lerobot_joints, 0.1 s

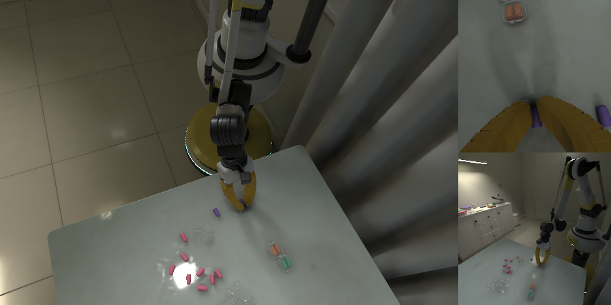R joints -14 41 164 19 69 -43, 531 208 11, 28 38 -88, 81 -59 0, 7. Torso joints 42. Camera 854 215 852, -48 -11 -87, -37 92 9
{"j1.pos": -14.2, "j2.pos": 40.9, "j3.pos": 163.9, "j4.pos": 19.0, "j5.pos": 68.6, "j6.pos": -43.4, "grip.pos": 6, "t1.pos": 41.8}

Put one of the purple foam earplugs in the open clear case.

{"j1.pos": -11.7, "j2.pos": 37.4, "j3.pos": 157.0, "j4.pos": 21.2, "j5.pos": 70.8, "j6.pos": -49.8, "grip.pos": 7, "t1.pos": 41.9}
